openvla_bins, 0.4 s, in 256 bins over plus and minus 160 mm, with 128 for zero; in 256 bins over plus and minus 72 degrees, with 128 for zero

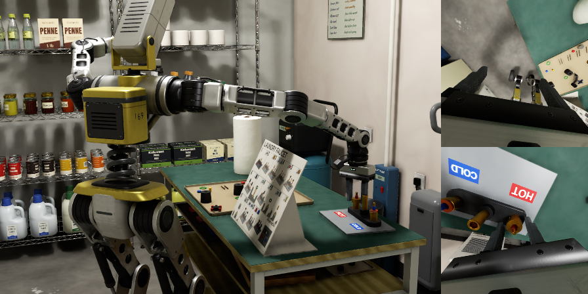R 463 176 1772, 3 98 19, -68 -12 72, 43. L -308 -252 2220, 2 98 19, 91 6 -41, 110. Base. Camera 581, -2 -98 -19

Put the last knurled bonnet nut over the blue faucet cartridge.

123 90 127 128 111 125 101 128 128 128 128 128 128 255 128 128 128
